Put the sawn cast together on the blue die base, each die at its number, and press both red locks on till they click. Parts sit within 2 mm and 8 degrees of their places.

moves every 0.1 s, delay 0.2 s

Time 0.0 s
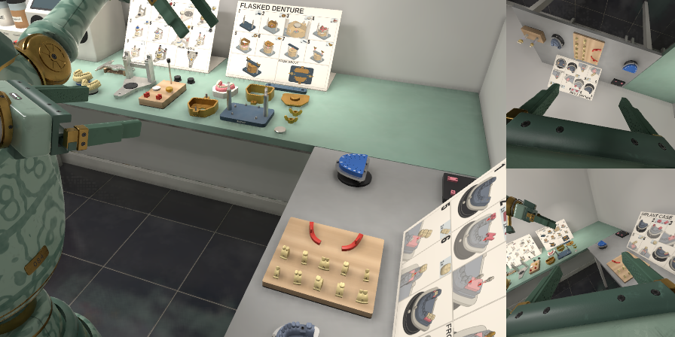C535 R451567372563530571573507432110e410590273 L473563450560573467537511592110e404556521

hold
B501501500
B504503498
L500500500 B509506497
B514509495
B518512494
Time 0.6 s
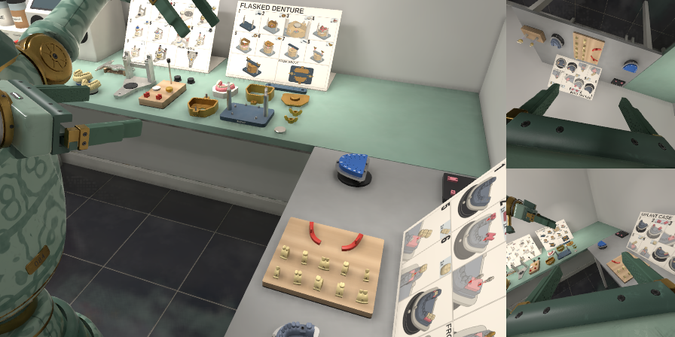C535 R452567372564530571573507432110e411590273 L475563450560573467538511592110e406556522

B521514492
B524516491
R499499500 B527518490
B530520490
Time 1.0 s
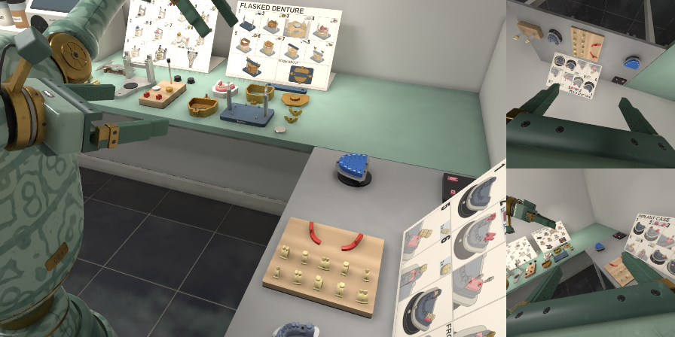C535 R462567373565530570571507430110e418590275 L486563451559573466540511591110e419556524

B531520489
B532521489
B532521489
B531521489
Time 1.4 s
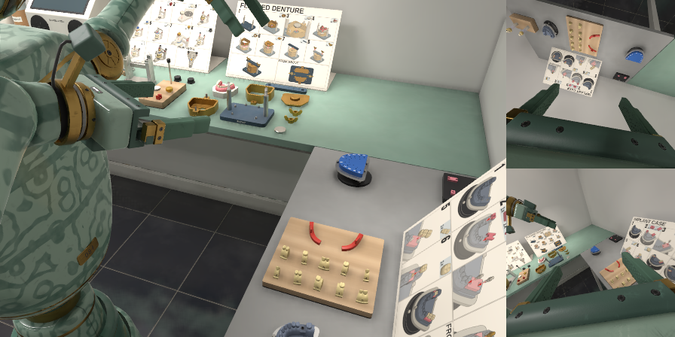C535 R476567375567530568569507428110e429590278 L503563452558573464543511590110e437556527

B529519490
B527518491
B525516491
B521514492
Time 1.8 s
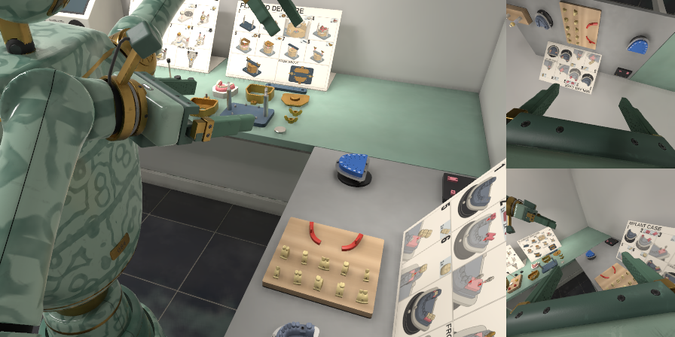C535 R489567376569530566567507426110e440590281 L518563452557573462545511589110e455555529

B517512494
B513509495
B509506497
hold
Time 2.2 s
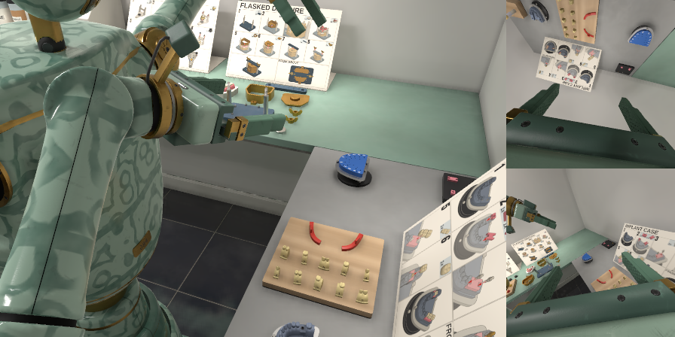C535 R498567377571530564565507425110e446590282 L528563452556573461547511588110e466555530

hold
hold
hold
hold
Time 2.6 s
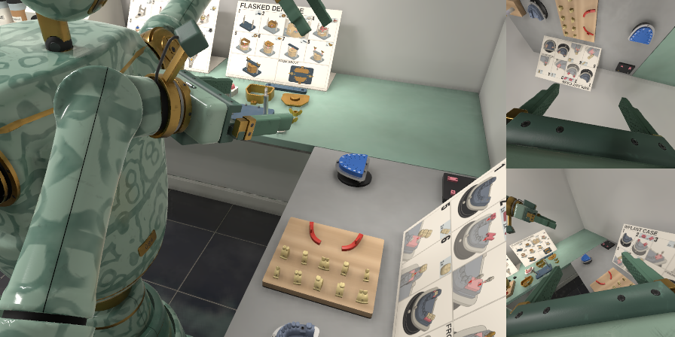C535 R498567377571530564565507425110e447590283 L529563452556573461547511588110e468555530

hold
L499500499
L498501497498501501500
L497502494494502504500e501506502
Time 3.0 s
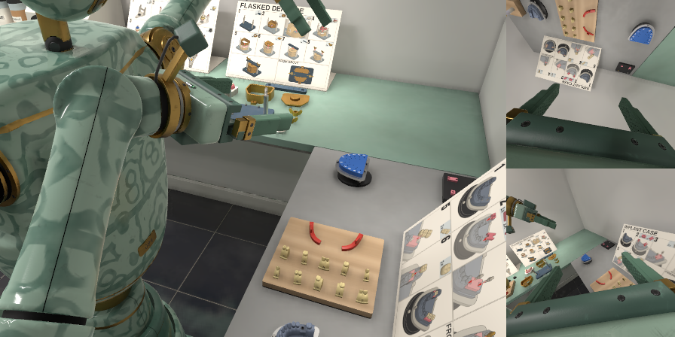C535 R499567377571530564565507425110e447590283 L529563452556573461547511588110e468555530

L495504491491503506500e501508502
L493505486488503508500e503511503
L490505481484504510500e505515503
L488503477481506512500e506519504
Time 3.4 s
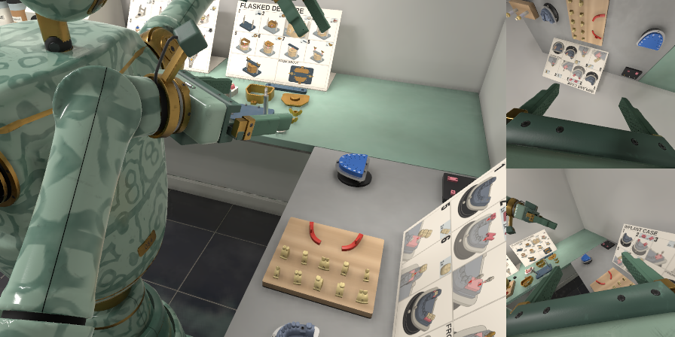C535 R499567377571530564565507425110e447590283 L527565448549572450549525584110e468559531

L486500474478507514500e508520502
L484496470475507517500e511522501
L481491467472508521500e515525499
L480485466470509524500e517527498
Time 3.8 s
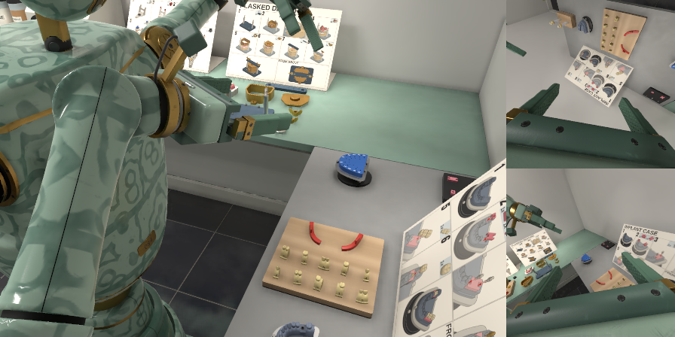C535 R498567377571530564565507425110e447590283 L521565436527558423545563563110e472566532

L481478465468509527500e519527495
L482472466467509531500e523526492
L484467467468509535500e527525488
L489464469470510538500e528520486
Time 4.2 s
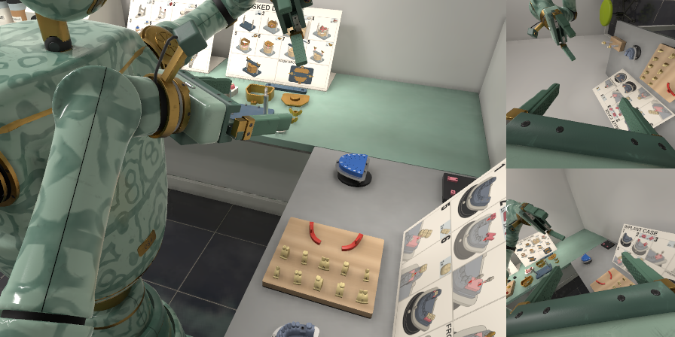C535 R499567377571530564565507425110e447589283 L514557423502527404522594527110e480577530

L495464470473510542500e530518482
L502468469477510546500e531514479
L507475466482510549500e532508475
L511484461488509551500e533504471
